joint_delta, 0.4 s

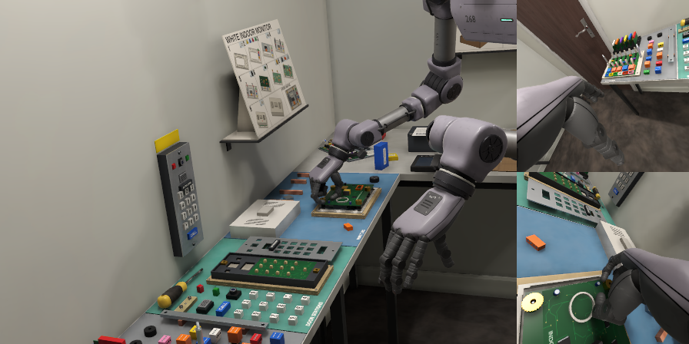R joints -21 22 98 21 -39 1, 352 -391 29, 0 0 -100, 100 5 0, 11, tips 17 28 108, 23 65 110, 5 44 74, -11 40 66, -27 38 60. L joints 22 23 85 23 -71 -2, 592 425 223, 0 0 -100, -100 0 0, 96, tips 15 12 123, 26 -105 124, 5 -106 125, -16 -106 122, -40 -102 103. Torso joints 674. Base. Camera 1113 1196 706, -31 -90 -30, -93 36 -11

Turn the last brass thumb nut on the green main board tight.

R518532473543509487499t499500500i500500500m500500499r500500500l500500500 L501501499500500499500 B500500500
